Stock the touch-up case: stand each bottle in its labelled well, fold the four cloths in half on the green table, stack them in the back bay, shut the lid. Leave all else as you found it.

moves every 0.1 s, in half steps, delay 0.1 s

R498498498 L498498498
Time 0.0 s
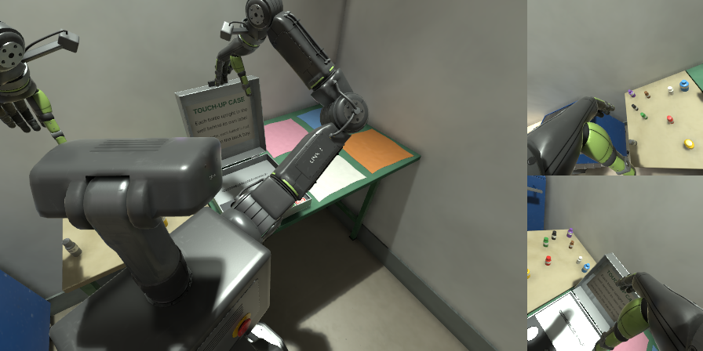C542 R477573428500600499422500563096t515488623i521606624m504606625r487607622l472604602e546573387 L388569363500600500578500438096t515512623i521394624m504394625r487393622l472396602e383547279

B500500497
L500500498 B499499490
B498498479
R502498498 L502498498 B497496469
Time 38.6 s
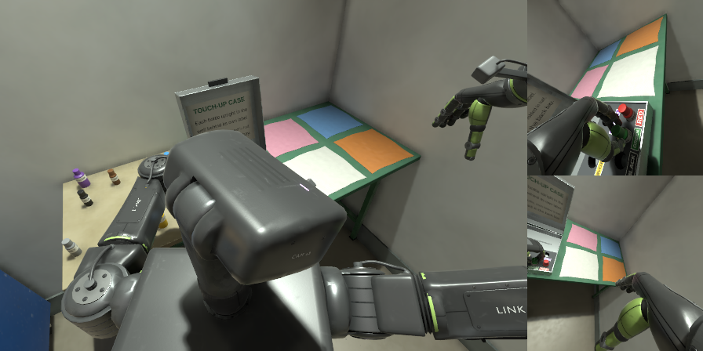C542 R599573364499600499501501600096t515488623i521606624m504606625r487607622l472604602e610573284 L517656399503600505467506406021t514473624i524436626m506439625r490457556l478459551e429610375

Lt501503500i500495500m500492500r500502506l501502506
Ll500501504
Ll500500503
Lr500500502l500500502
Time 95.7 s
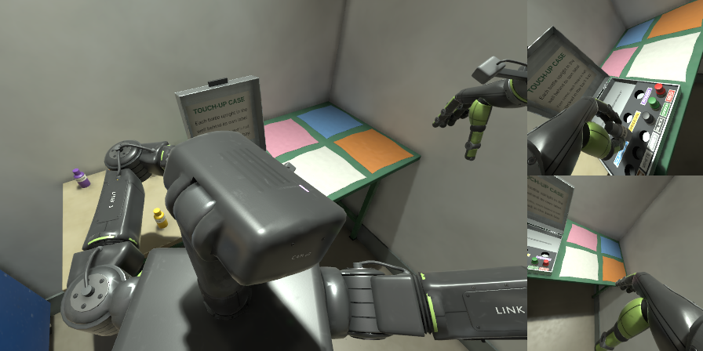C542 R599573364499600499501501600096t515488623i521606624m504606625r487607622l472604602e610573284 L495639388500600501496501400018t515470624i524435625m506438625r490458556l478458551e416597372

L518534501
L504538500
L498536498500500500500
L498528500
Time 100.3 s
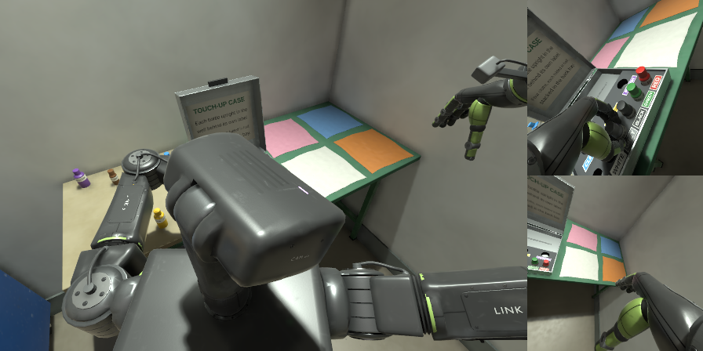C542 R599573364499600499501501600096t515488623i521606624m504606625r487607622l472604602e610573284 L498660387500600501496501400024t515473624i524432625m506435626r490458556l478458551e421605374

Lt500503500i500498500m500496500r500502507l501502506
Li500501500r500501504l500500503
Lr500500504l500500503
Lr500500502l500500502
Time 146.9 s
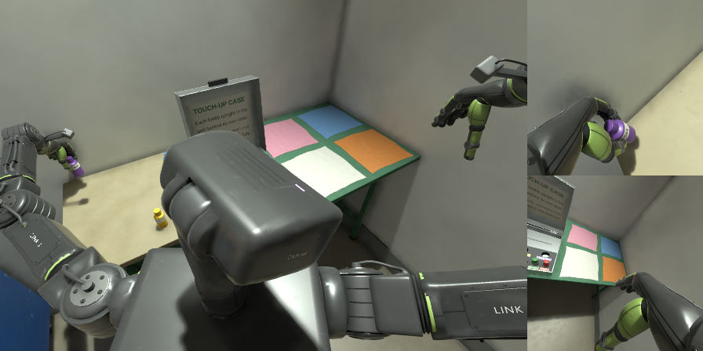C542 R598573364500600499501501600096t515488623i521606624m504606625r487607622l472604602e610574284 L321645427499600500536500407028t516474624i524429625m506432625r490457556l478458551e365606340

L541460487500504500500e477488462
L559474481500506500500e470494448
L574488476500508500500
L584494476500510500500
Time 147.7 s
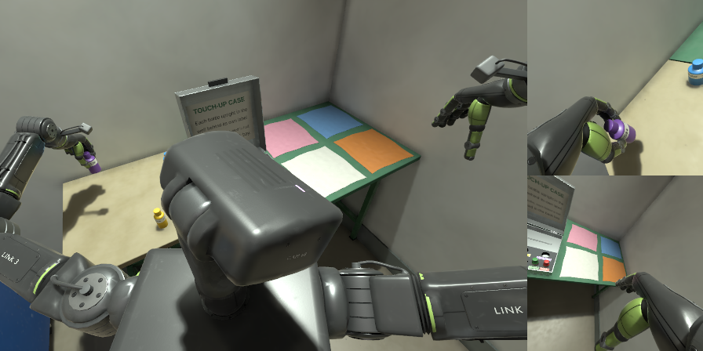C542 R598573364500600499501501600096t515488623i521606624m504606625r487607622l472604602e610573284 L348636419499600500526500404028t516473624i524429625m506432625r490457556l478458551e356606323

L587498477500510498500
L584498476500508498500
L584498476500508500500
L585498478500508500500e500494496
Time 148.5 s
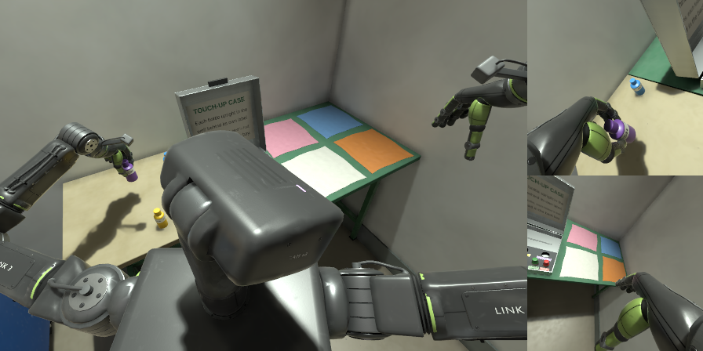C542 R599573364500600500501500600096t515488623i521606624m504606625r487607622l472604602e610574284 L385636409500600500513500401028t516473624i524429625m506432625r490457556l478458551e355606319

L585498478498510498500
L585500480498510498500
L587500481500508500500
L587500485500508500500
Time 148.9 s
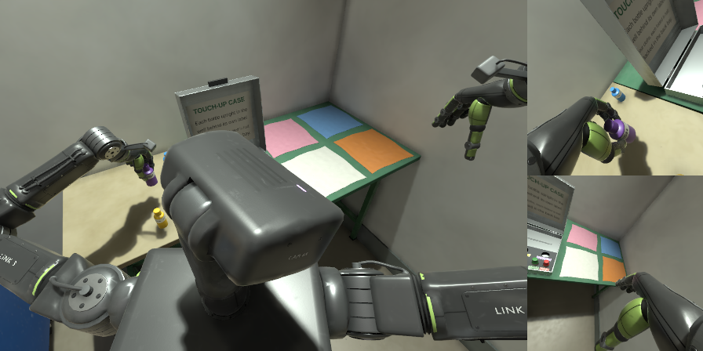C542 R599573363500600500501500600096t515488623i521606624m504606625r487607622l472604602e610573284 L404636404500600500506500400028t516473624i524429625m506432625r490457556l478458551e357605323

L586498491500508498500
L586498497500510498500e528484552
L588498501500510500500
L589498505500510500500
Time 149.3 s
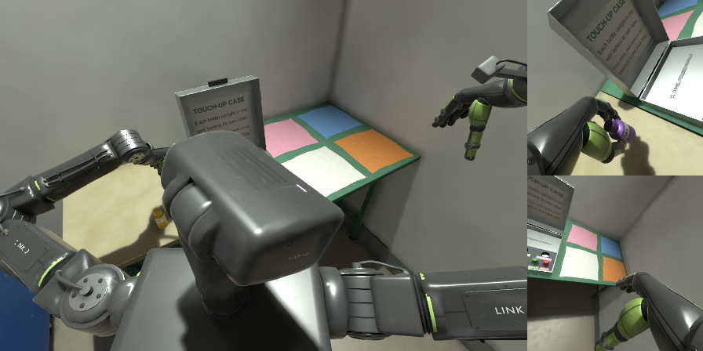C542 R599573364500600500501500600096t515488623i521606624m504606625r487607622l472604602e610574284 L424636401500600500500500400028t516473624i524429625m506432625r490457556l478458551e362603334

L587498511500510500500
L585498516500510500500
L583498516500510498500
L583498516500510498500e556488554
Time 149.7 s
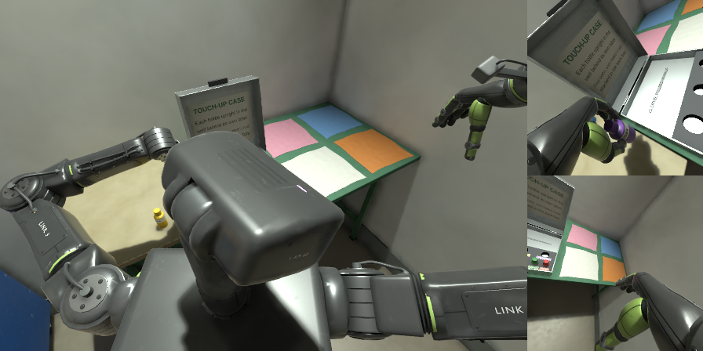C542 R599573364500600500501500600096t515488623i521606624m504606625r487607622l472604602e610573284 L444636404500600500492500400028t516473624i524429625m506432625r490457556l478458551e372600348

L586498518502508500500e562488553
L586498518502508500500e568490551
L583500516500510500500e568492545
L583498516500510498500
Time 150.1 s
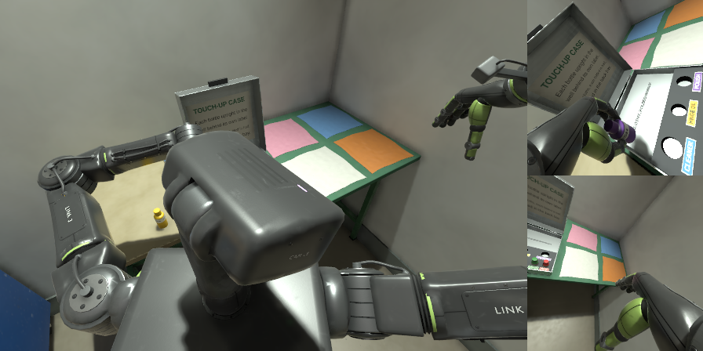C542 R599573364499600499501501600096t515488623i521606624m504606625r487607622l472604602e610574284 L463636407500600500485500401028t516473624i524429625m506432625r490457556l478458551e386598360

L583498516502510498500
L583498516502510500500
L585496516500510500500
L585496516500508498500
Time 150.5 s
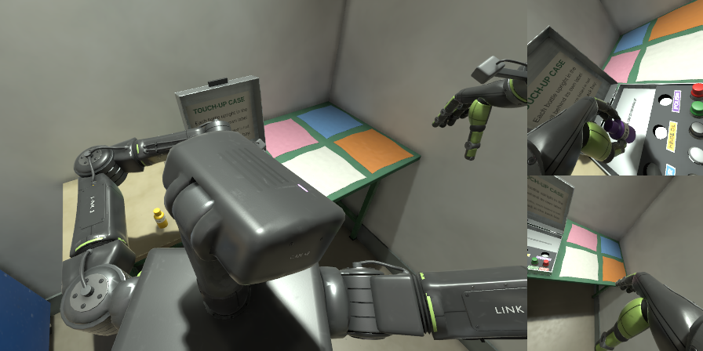C542 R599573364500600499501501600096t515488623i521606624m504606625r487607622l472604602e610573284 L482636411500600500478500402028t516473624i524429625m506432625r490457556l478458551e402598368

L583498516502508498500e574492518
L581498514502510500500
L577498514502510500500
L565506511502508498500
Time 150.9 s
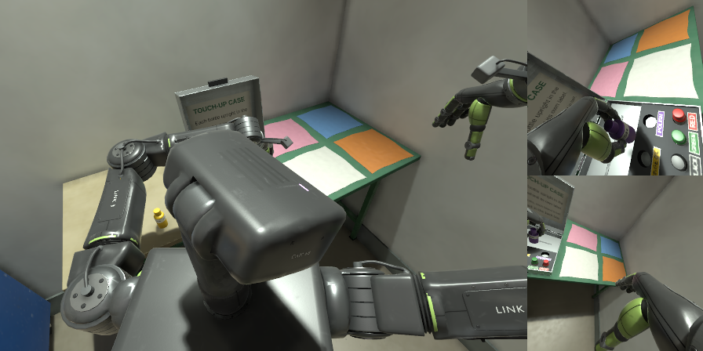C542 R599573364499600499501501600096t515488623i521606624m504606625r487607622l472604602e610573284 L501636415500600500471500404028t516473624i524429625m506432625r490457556l478458551e419596373

L547518508502504498500
L526528504502502500500
L510536501
L502538500
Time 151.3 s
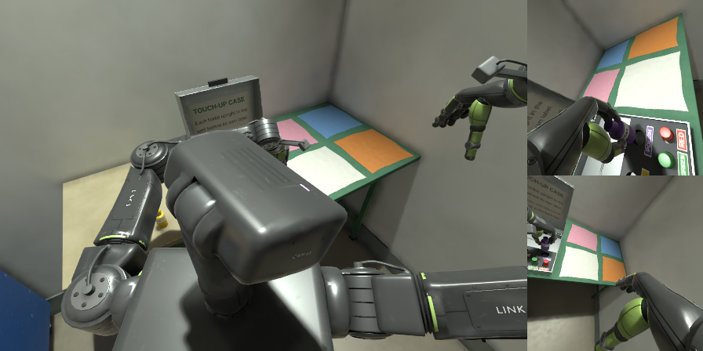C542 R599573364499600499501501600096t515488623i521606624m504606625r487607622l472604602e610573284 L512640417500600501467500406028t516473624i524429625m506432625r490457556l478458551e430599374

L500534498
L498522498
Lt500486496
L498498498
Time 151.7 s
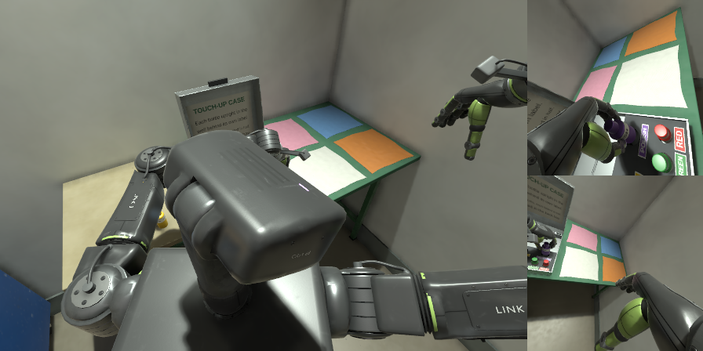C542 R599573364499600499501501600096t515488623i521606624m504606625r487607622l472604602e610573284 L513648417500600501467501406028t516473624i524429625m506432625r490457556l478458551e430603374

hold
hold
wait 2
L496496498
hold
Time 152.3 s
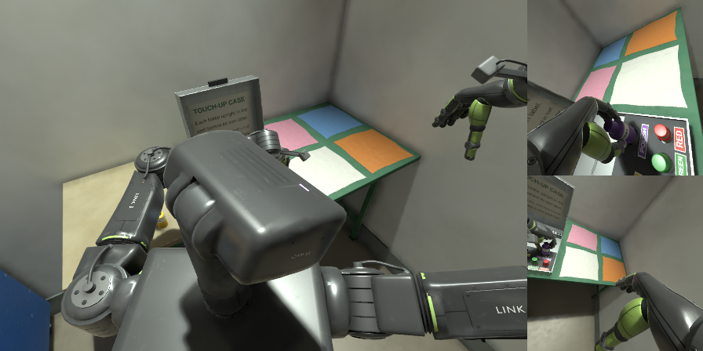C542 R599573364499600499501501600096t515488623i521606624m504606625r487607622l472604602e610573284 L513648417500600501467501406028t516473624i524429625m506432625r490457556l478458551e430603374

hold
hold
L498502498
L498508498
L498512496e500502500
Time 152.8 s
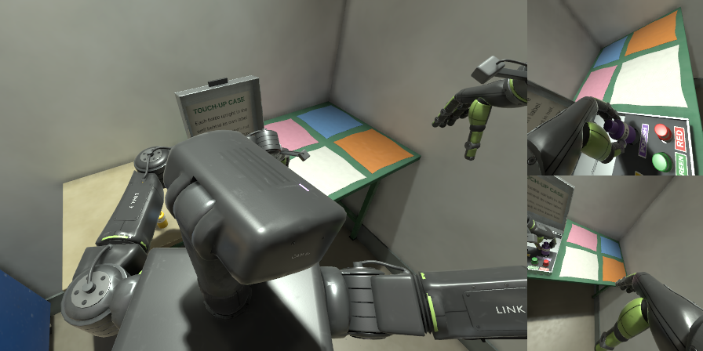C542 R599573364499600499501501600096t515488623i521606624m504606625r487607622l472604602e610573284 L513648417500600501467501406028t516473624i524429625m506432625r490457556l478458551e430604374

L498510496
L498508498
L498508498
L498506498
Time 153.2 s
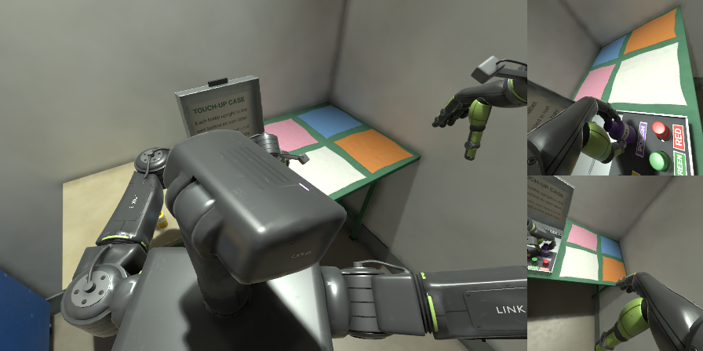C542 R599573364499600499501501600096t515488623i521606624m504606625r487607622l472604602e610573284 L513651417500600501467501406028t516473624i524429625m506432625r490457556l478458551e429604375

L498506500
L498506500
L498504498
L498502498
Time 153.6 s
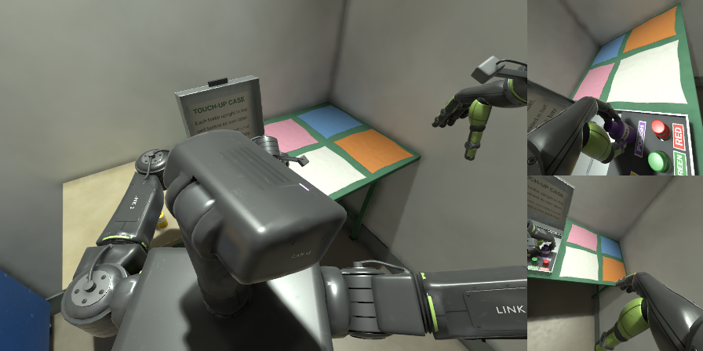C542 R599573364499600499501501600096t515488623i521606624m504606625r487607622l472604602e610573284 L513653417500600501467501406028t516473624i524429625m506432625r490457556l478458551e429606375

hold
hold
hold
L498504498
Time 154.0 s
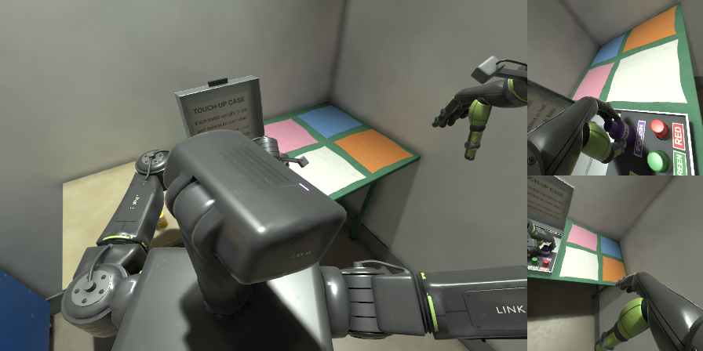C542 R599573364499600499501501600096t515488623i521606624m504606625r487607622l472604602e610573284 L513654417500600501467501406028t516473624i524429625m506432625r490457556l478458551e429606375

L498510498
L498514498
L498514498t502486496i498509498
L498514498
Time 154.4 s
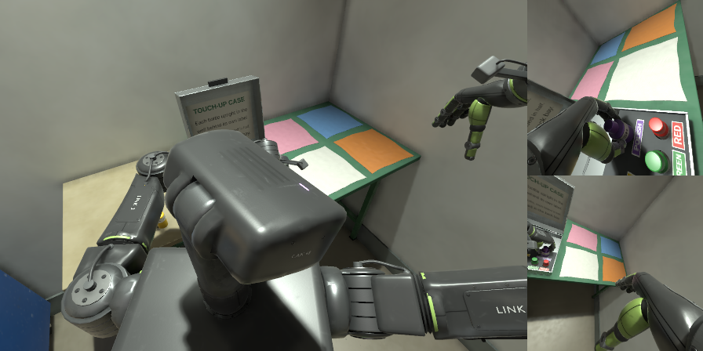C542 R599573364499600499501501600096t515488623i521606624m504606625r487607622l472604602e610573284 L513656417500600501467501406028t516473624i524429625m506432625r490457556l478458551e429607375

L500512498
L500506498
hold
hold
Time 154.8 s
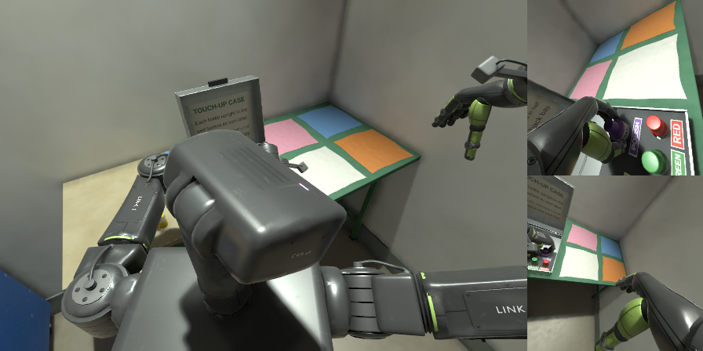C542 R599573364499600499501501600096t515488623i521606624m504606625r487607622l472604602e610573284 L513659417500600501467501406028t516473624i523428625m506432625r490457556l478458551e429609375

Lt501490498i499507499m500504499
L498498498t500496500i500502500m500501500
Lt500501500i500499500m500499500
Lt500503500i500497500m500497500
Lt500505500i500495500m500495500
Lt500510500i500492500m500490500r500501502l500501504
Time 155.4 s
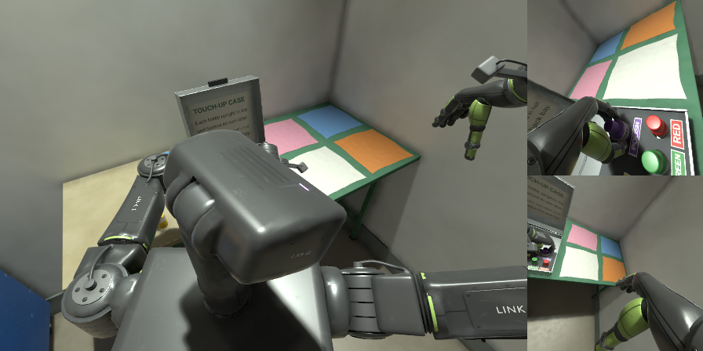C542 R599573364499600499501501600096t515488623i521606624m504606625r487607622l472604602e610573284 L513659417500600501467501406033t516476624i523426626m506430625r490457556l478458551e429609375

Lt499508500i500496500m500492500r500502506l500501503
Lm500495500r500501504l501502506
Li500501500m500499500l500501503
Lr500502503
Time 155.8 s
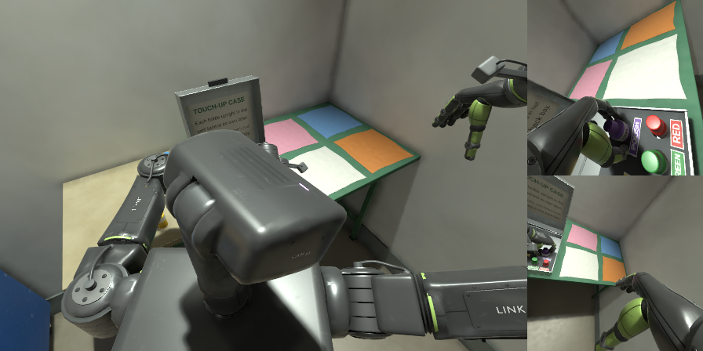C542 R599573364499600499501501600096t515488623i521606624m504606625r487607622l472604602e610573284 L513659417500600501467501406048t515484624i523421626m506421625r490459561l478460555e429609375

Lr500502504l500500502
hold
L498496498
L498486498r500499501l501500502
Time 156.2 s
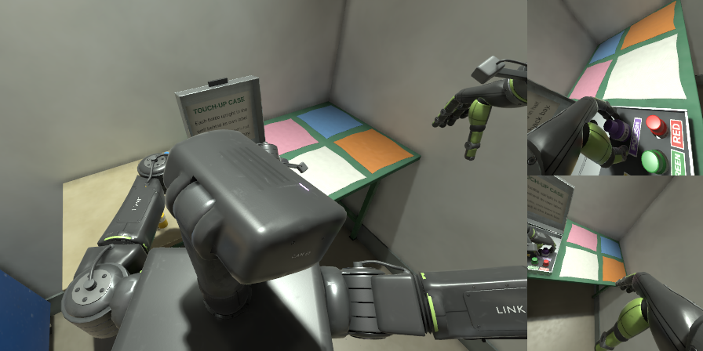C542 R599573364499600499501501600096t515488623i521606624m504606625r487607622l472604602e610573284 L513659417500600501467501406048t515485624i523421626m506421625r490461564l478460558e429609375

L498474498r500499501
L498466498r500499501
L498460498e506474500
L498456498e502468498
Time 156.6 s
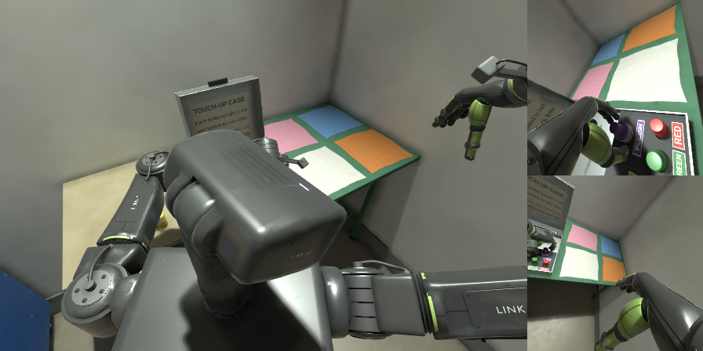C542 R599573364499600499501501600096t515488623i521606624m504606625r487607622l472604602e610573284 L513653417500600501467501406048t515485624i523421626m506421625r490460566l479460559e429607375

L498458496
L498464498
L498472498
L500482498
